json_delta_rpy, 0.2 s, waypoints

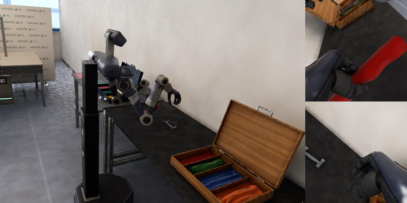R 458 -246 1145, 9 0 -100, 98 18 8, 24, tips 15 27 124, 21 66 125, 4 66 125, -13 67 122, -28 69 109. L 385 -13 995, -3 -2 -100, -32 95 -1, 24, tips 22 -20 125, 19 -60 128, 4 -57 127, -13 -55 122, -27 -49 108. Base. Camera -447 -1746 1799, 41 84 -35, 91 -41 8

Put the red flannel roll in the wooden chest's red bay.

{"right": {"position": {"x": 1.5, "y": -2.7, "z": -1.3}, "rotation": {"roll": 0.3, "pitch": 0.0, "yaw": -0.5}, "thumb": {"thumb_x": 0.1, "thumb_y": 0.1, "thumb_z": -0.4}, "index": {"index_x": 0.0, "index_y": 0.1, "index_z": 0.0}, "middle": {"middle_x": 0.0, "middle_y": 0.3, "middle_z": 0.0}, "ring": {"ring_x": 0.0, "ring_y": 0.5, "ring_z": 0.0}, "little": {"little_x": 0.0, "little_y": -0.2, "little_z": 0.0}}, "left": {"position": {"x": 1.4, "y": -2.4, "z": 2.1}, "rotation": {"roll": 0.4, "pitch": 0.2, "yaw": 0.0}, "grip": 0.10, "thumb": {"thumb_x": -2.0, "thumb_y": -43.8, "thumb_z": -16.0}, "index": {"index_x": 0.6, "index_y": 27.5, "index_z": -11.1}, "middle": {"middle_x": 0.2, "middle_y": 13.1, "middle_z": -6.6}, "ring": {"ring_x": 0.8, "ring_y": 4.6, "ring_z": -1.7}, "little": {"little_x": 0.2, "little_y": -0.6, "little_z": 0.7}}, "base": {"forward": 16.2, "left": -29.7, "turn_left": -2.0}}
